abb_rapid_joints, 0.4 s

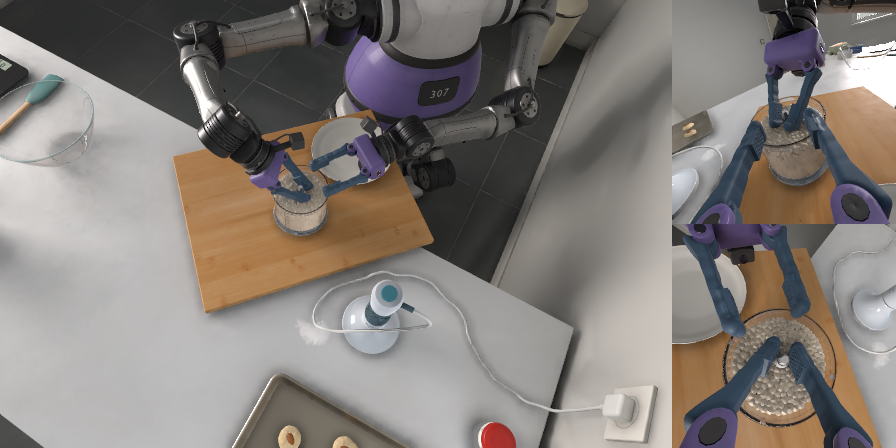R joints 65 88 -50 96 -56 82 -56, 442 -443 968, 26 58 -77, 92 -40 0, 11. L joints 68 -23 -71 64 -121 22 1, 431 -398 988, 17 -98 -13, -99 -17 0, 50. Torso joints 110. Camera 861 -524 1694, -41 16 -90, 26 96 5
T_ROB_R: MoveAbsJ [64.9,88.2,-50.4,96.4,-55.9,82.3,-56.2], vmax, fine, tool0;
T_ROB_R: g_MoveTo 11.3;
T_ROB_L: MoveAbsJ [68.4,-23.4,-71.1,64.4,-121.5,21.8,1.0], vmax, fine, tool0;
T_ROB_L: g_MoveTo 49.6;
Set_torso [110.3];

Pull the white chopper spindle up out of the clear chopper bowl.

T_ROB_R: MoveAbsJ [64.8,88.6,-49.7,96.8,-56.0,81.8,-54.9], vmax, fine, tool0;
T_ROB_R: g_MoveTo 0.0;
T_ROB_L: MoveAbsJ [68.4,-23.3,-71.7,64.0,-120.9,21.8,0.3], vmax, fine, tool0;
T_ROB_L: g_MoveTo 49.8;
